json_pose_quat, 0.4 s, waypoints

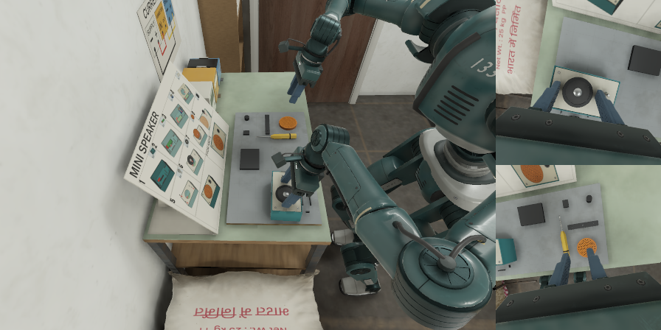R 417 -196 971, 31 2 -95, 9 -100 0, 32. L 447 116 897, 35 0 -94, -1 -100 0, 66. Base. Camera 517 496 1489, 5 -62 -78, -100 -4 -3
{"right": {"position": [0.417, -0.196, 0.971], "rotation": [0.006, -0.987, -0.043, -0.157], "gripper": 0.032}, "left": {"position": [0.447, 0.116, 0.897], "rotation": [0.001, -0.984, 0.006, -0.177], "gripper": 0.066}, "base": [0.000, 0.000, 0.000]}

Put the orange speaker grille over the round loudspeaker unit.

{"right": {"position": [0.407, -0.215, 0.875], "rotation": [0.002, -0.985, -0.020, -0.170], "gripper": 0.083}, "left": {"position": [0.450, 0.245, 0.955], "rotation": [0.012, -0.983, -0.072, -0.170]}}
